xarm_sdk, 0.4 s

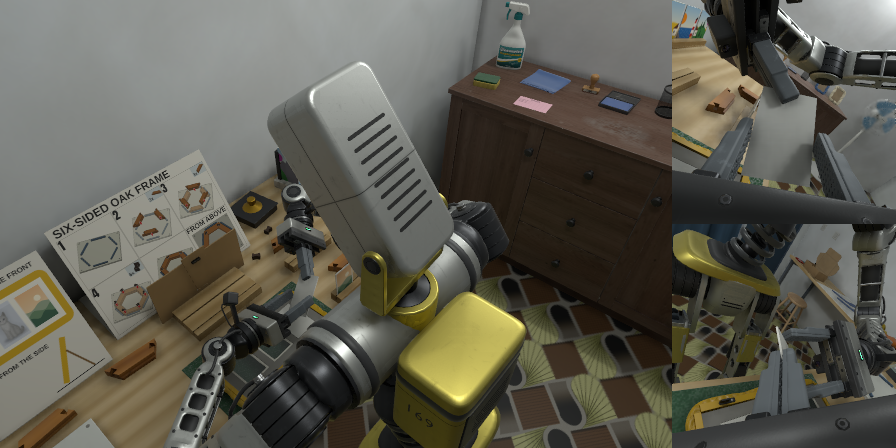R 349 -85 180, -78 58 -24, 27 65 71, 1. L 331 -35 158, 1 -100 -7, -92 -4 40, 59. Base. Camera -233 399 1014, 52 -52 -67, -72 -69 -3
right.set_servo_cartesian([349.2, -85.1, 179.6, 108.5, -41.9, -139.1])
right.set_gripper_position(5)
left.set_servo_cartesian([331.1, -35.2, 157.5, 100.0, -66.3, -8.6])
left.set_gripper_position(459)
base.move(0.0, 0.0, 0.0)

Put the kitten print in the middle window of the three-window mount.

right.set_servo_cartesian([349.0, -84.2, 180.6, 108.5, -41.9, -139.1])
right.set_gripper_position(183)
left.set_servo_cartesian([331.3, -36.1, 157.5, 100.1, -66.3, -8.7])
left.set_gripper_position(428)
base.move(-0.1, 0.0, 0.0)
